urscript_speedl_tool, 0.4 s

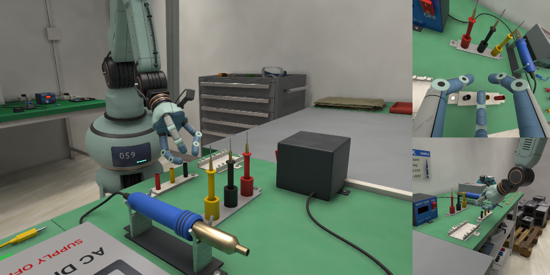R -56 210 645, 40 60 -69, -87 0 -50, 31, tips 0 -24 146, 21 11 147, -21 12 147. Base. Camera 288, -1 26 97, 100 3 0

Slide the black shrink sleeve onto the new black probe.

speedl(in_tool([-0.023, 0.002, -0.001, 0.00, 0.00, 0.00]), a=5)
rq_move(198)
set_thumb([0.000, 0.000, 0.000])
set_index([0.000, 0.000, 0.000])
set_middle([0.000, 0.000, 0.000])
set_base([0.000, 0.000, 0.000])
